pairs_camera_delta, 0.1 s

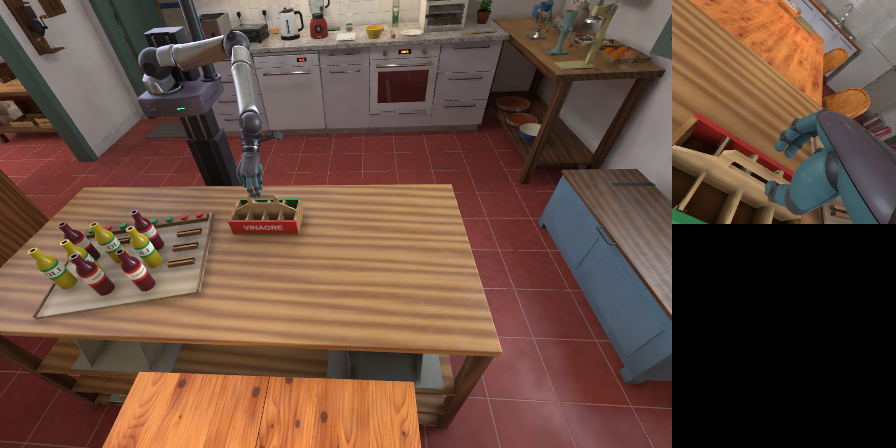R -283 -122 1153, 7 80 60, -9 60 -79, 36, tips 15 22 124, 24 73 126, 7 73 125, -10 41 61, -22 39 56. Base. Camera 860, -7 -72 -69

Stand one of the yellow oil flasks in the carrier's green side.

position x=-43 y=-9 z=-36 rotation rx=+0.6 ry=+0.2 rz=+0.5 grip=+1 thumb thumb_x=+0 thumb_y=-1 thumb_z=+0 index index_x=+0 index_y=+1 index_z=+0 middle middle_x=+0 middle_y=+1 middle_z=+0 ring ring_x=+0 ring_y=-2 ring_z=+3 little little_x=+1 little_y=-1 little_z=+2 | base forward=+0 left=+0 turn_left=+0.0
